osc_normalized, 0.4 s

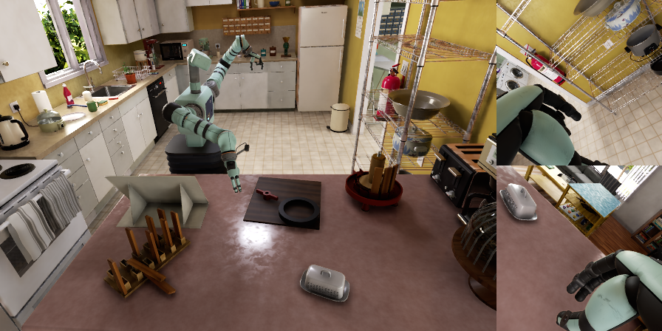R 343 -726 209, 15 0 -99, 10 -99 2, 21, tips 13 22 105, 20 56 106, 6 56 105. L 355 349 459, 0 0 -100, -96 -29 0, 39, tips 13 -4 105, 13 -75 105, 5 -36 62. Base. Camera 513 -1708 879, -11 86 -50, 99 9 -5

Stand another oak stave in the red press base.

[-0.006, 0.000, 0.002, 0.000, -0.004, 0.000, 0.48, 0.000, 0.000, 0.000, 0.000, 0.000, 0.000, 0.000, 0.000, 0.000, -0.007, 0.001, 0.002, 0.000, 0.000, 0.000, 0.04, 0.000, 0.000, 0.000, 0.000, 0.000, 0.000, 0.000, 0.000, 0.000, -0.329, 0.000, -0.005]
